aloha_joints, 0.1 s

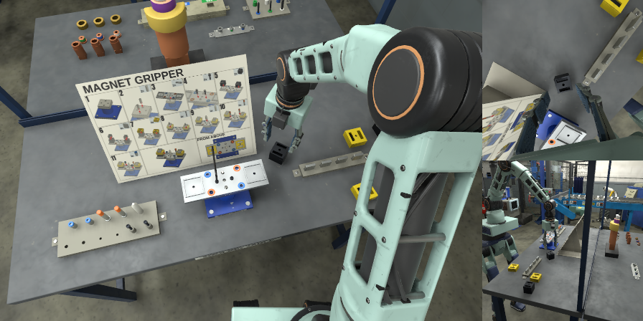R joints 9 36 17 103 -15 43 45, 521 43 103, 0 0 -100, -48 -88 0, 65. Torso joints 431. Base. Camera 87 145 824, 46 1 -89, 1 -100 0
[0.150, 0.631, 0.305, 1.801, -0.256, 0.752, 0.789, 0.47, 0.431, 0.000, 0.000, 0.000]

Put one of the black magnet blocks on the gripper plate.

[0.142, 0.658, 0.285, 1.804, -0.266, 0.716, 0.805, 0.47, 0.431, 0.000, 0.000, 0.000]
